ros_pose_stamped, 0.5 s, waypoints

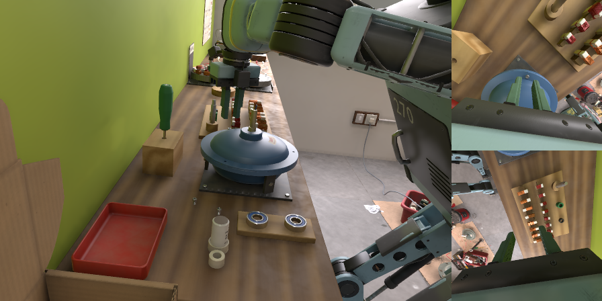R 399 -334 252, 0 1 -100, 100 -5 0, 50. L 492 -122 120, 1 0 -100, -87 -49 0, 22. Base. Camera 484 689 387, 1 -91 -42, -99 -5 9
right_pose: {position: {x: 0.3985, y: -0.3341, z: 0.2523}, orientation: {x: -0.723, y: -0.691, z: -0.006, w: 0.004}}
right_gripper: {position: 0.0498}
left_pose: {position: {x: 0.4917, y: -0.1222, z: 0.1197}, orientation: {x: 0.864, y: -0.503, z: 0.004, w: 0.000}}
left_gripper: {position: 0.0221}
base: {forward: 0.0000, left: 0.0000, turn_left: 0.000}

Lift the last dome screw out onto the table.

right_pose: {position: {x: 0.3986, y: -0.3338, z: 0.2524}, orientation: {x: -0.723, y: -0.691, z: -0.006, w: 0.004}}
left_pose: {position: {x: 0.4928, y: -0.1248, z: 0.0824}, orientation: {x: 0.866, y: -0.500, z: 0.006, w: 0.002}}
